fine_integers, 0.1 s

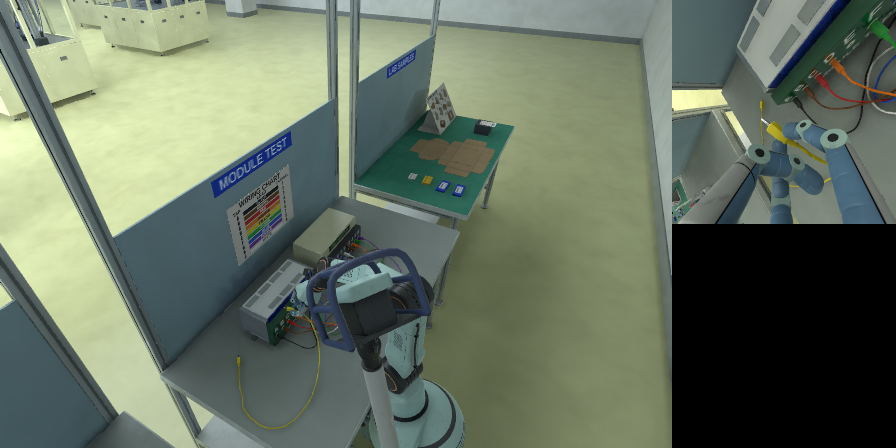R 388 -15 215, 50 26 -83, -82 -16 -55, 18, tips 0 29 101, 11 0 143, -11 0 143. Base. Camera -235 744 1350, 40 -69 -61, -87 -49 -1
38798,-1465,21537,-20282,15907,-3296,1792,0,2861,10139,1145,24,14334,-1081,3,14342,0,0,0

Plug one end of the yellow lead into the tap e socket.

38077,-6286,19226,-19970,17576,-4036,279,0,2852,10146,-561,-181,13435,701,-153,13379,-2,-21,0
